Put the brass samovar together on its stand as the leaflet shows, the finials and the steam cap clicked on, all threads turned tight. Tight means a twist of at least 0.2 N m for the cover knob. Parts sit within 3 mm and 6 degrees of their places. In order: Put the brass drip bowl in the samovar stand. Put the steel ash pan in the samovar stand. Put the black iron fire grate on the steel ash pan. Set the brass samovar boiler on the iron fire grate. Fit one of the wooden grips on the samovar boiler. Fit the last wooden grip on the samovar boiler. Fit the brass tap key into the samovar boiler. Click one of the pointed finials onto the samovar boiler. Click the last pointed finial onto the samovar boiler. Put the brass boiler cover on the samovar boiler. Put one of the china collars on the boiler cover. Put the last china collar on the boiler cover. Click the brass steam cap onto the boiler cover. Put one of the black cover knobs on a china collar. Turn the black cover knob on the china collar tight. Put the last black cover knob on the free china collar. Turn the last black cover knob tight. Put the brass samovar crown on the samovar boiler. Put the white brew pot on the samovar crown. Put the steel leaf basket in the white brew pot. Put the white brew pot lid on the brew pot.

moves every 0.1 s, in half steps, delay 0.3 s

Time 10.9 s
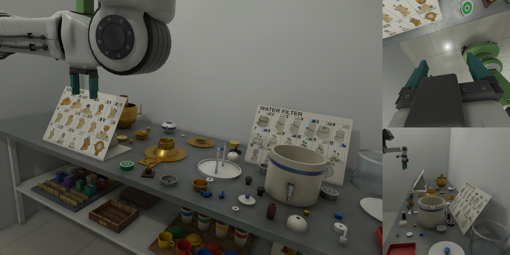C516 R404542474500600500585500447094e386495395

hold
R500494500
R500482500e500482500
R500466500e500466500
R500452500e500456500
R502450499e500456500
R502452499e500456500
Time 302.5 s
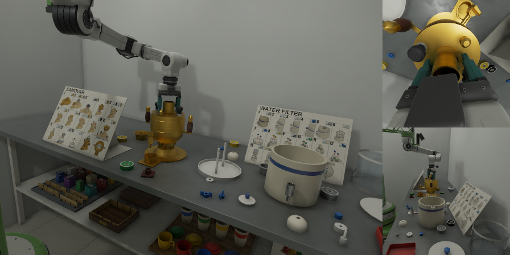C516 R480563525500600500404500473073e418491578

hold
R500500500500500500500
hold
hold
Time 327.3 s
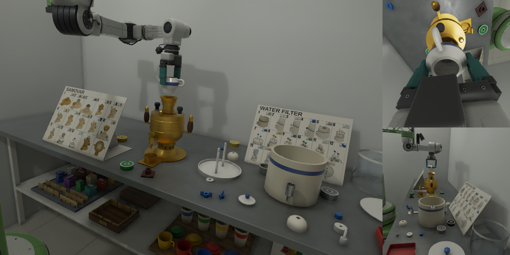C516 R480530524500600500445500416089e419475580

R500516500
R500514500
R500514500
R500512500
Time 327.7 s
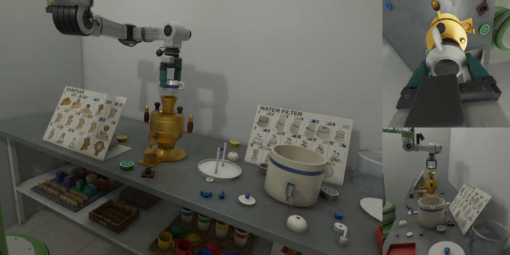C516 R480534525500600500444500417089e419478580

R500512500
R500510500
R499510498
R499510498
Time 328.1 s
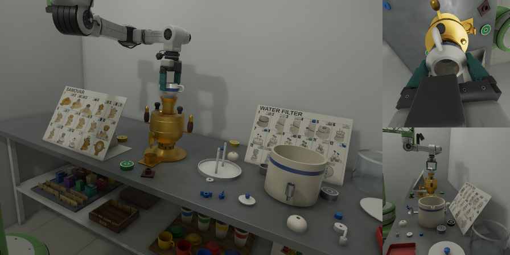C516 R480537525500600500445500417089e418480580

R500510500
hold
R500500500
hold
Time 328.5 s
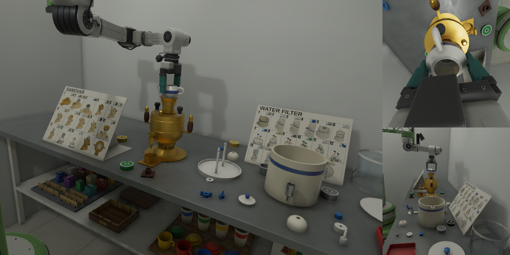C516 R480540525500600500445500417089e418482579

hold
R500500500500500500510
hold
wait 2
R499498498
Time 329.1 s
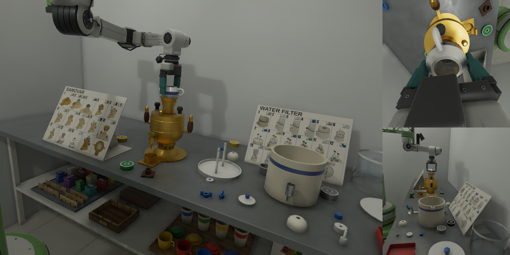C516 R480541525500600500445500417091e418482579

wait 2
R500500500
hold
R500492500500500500482
R500476500e499478503
R500456500
R499442498
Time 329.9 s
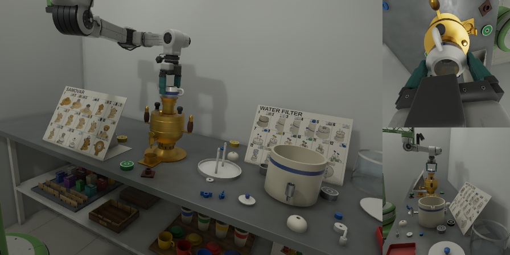C516 R480541525500600500445500417094e418482579

R499442498
R500454500
R500470500
hold
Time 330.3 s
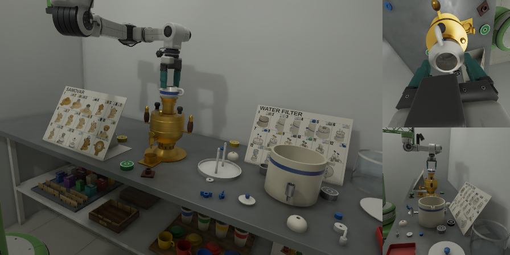C516 R480532525500600500445500417078e418476580

hold
R500500500
hold
B500499500
